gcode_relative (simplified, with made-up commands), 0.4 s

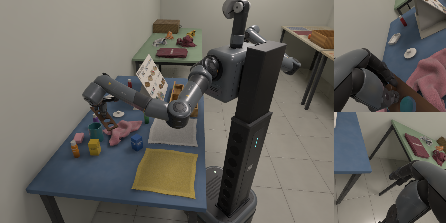R 371 -479 265, 0 0 -100, 100 0 0, 96, tips 17 -13 122, 29 106 123, 6 107 125, -18 107 121. L 330 624 203, 13 -7 -99, -90 40 -14, 8, tips 17 -35 123, 25 -58 124, 6 -61 124, -13 -42 57. Base. Camera -599 968 789, 66 -54 -52, -63 -78 -1

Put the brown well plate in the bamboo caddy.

T2 G91 G1 X32.1 Y-38.7 Z2.0 A-0.3 B-1.7 C-5.2 S0.0
